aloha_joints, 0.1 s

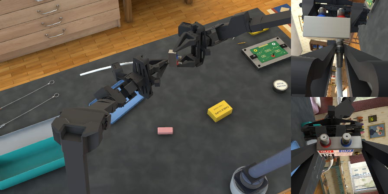R joints 37 31 91 108 68 -30, 397 8 206, -15 99 5, 12 -3 99, 54. L joints 39 18 114 135 49 -51, 411 42 188, 31 -95 -4, -13 0 -99, 11. Camera -284 455 1007, 57 -28 -77, -48 -88 -4
[0.683, 0.309, 1.994, 2.352, 0.863, -0.892, 0.16, 0.645, 0.538, 1.589, 1.889, 1.183, -0.517, 0.82]

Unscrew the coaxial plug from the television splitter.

[0.672, 0.271, 1.909, 2.042, 0.689, -0.512, 0.01, 0.646, 0.486, 1.536, 1.662, 1.074, -0.459, 0.67]
